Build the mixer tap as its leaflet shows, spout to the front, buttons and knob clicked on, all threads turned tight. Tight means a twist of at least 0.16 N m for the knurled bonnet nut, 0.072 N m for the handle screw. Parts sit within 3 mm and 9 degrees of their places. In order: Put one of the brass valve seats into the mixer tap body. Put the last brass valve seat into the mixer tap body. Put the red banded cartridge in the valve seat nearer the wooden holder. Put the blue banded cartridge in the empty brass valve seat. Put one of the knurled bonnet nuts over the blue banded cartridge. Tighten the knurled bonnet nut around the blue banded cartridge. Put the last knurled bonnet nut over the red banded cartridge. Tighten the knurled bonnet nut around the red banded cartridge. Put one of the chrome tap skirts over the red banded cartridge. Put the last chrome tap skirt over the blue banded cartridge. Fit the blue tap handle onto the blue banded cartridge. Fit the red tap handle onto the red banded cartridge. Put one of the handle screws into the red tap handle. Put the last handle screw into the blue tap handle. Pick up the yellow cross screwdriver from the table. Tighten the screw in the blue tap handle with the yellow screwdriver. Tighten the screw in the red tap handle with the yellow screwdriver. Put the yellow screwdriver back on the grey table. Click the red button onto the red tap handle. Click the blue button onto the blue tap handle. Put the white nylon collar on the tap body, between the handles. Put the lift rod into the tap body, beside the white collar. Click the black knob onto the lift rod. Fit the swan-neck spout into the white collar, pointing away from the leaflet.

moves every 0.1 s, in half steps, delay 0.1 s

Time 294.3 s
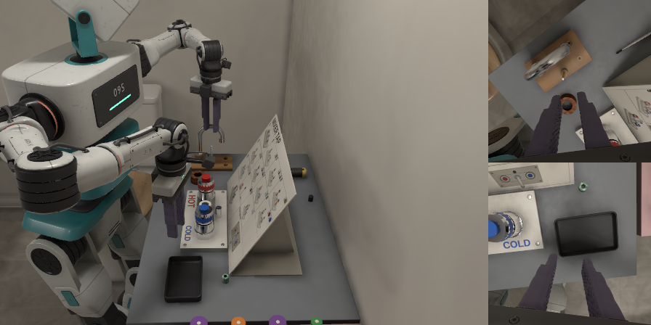C533 R459678446500600500477500403037e424597381 L474671565500600499593500463025e443610631

L500556518502478500500
L500544506502490500500
L500524500
L500508500
hold
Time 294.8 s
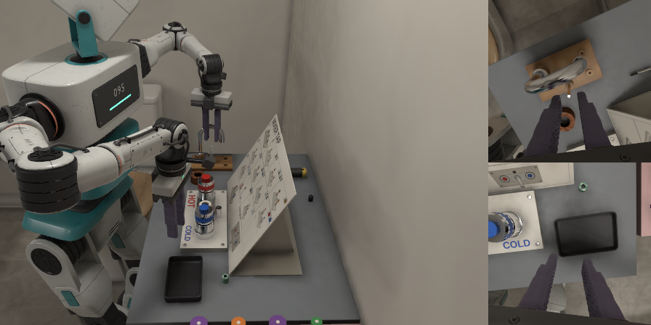C533 R459678446500600500477500403037e424597381 L474682568500600500597500478025e437612633

hold
L500514500
L498530498
L498538500
L500538500
L500532500
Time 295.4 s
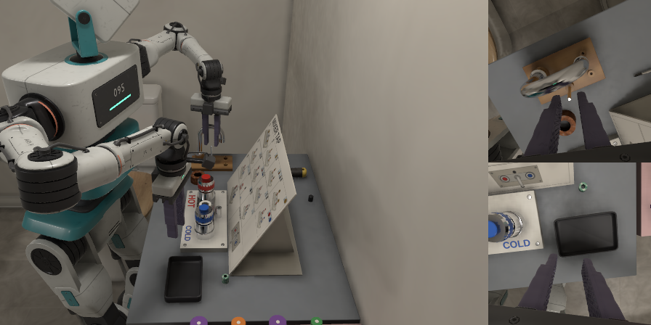C533 R459678446500600500477500403037e424597381 L473688568500600500597500477025e437612633

L500522500
L500510500
hold
L500500500
L500500500500500500476
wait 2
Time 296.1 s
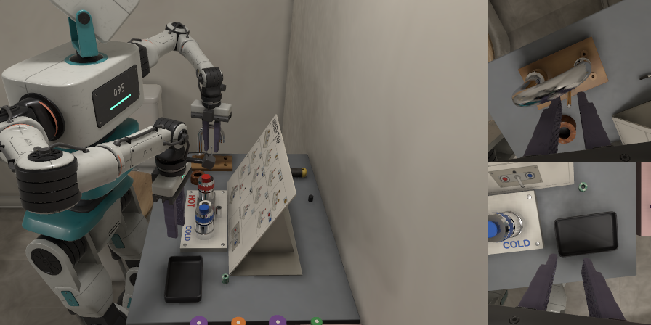C533 R459678446500600500477500403037e424597381 L473693568500600500597500478025e438612633

hold
hold
hold
hold
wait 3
L500478500
